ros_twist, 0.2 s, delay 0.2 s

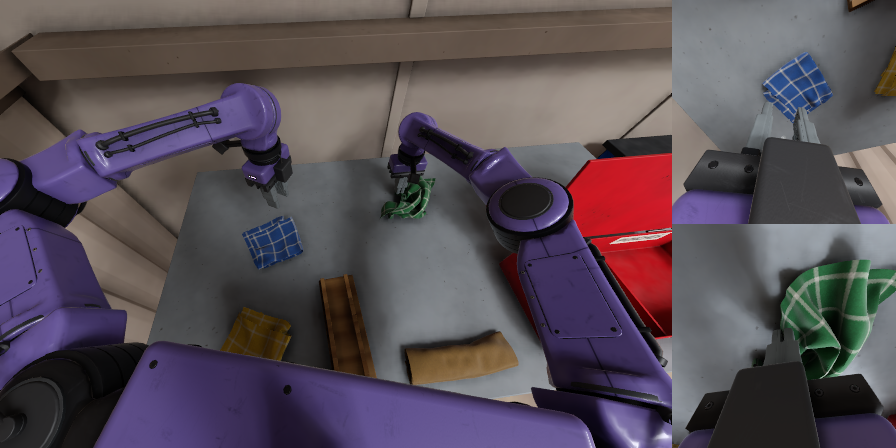R 665 -110 32, 1 0 -100, 27 -96 0, 3. L 461 200 172, 0 0 -100, -97 26 0, 30. Base. Head 9 56. Camera 120 11 600, 55 8 -83, 15 -99 0

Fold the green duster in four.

right_twist: {linear: {x: -0.012, y: 0.000, z: 0.061}, angular: {x: 0.00, y: -0.01, z: 0.02}}
right_gripper: {position: 0.002}
left_twist: {linear: {x: 0.000, y: 0.000, z: 0.000}, angular: {x: 0.00, y: 0.00, z: 0.00}}
left_gripper: {position: 0.030}
cmd_vel: {linear: {x: 0.000, y: 0.000}, angular: {z: 0.00}}
head: {pan: 0.00, tilt: 0.00}
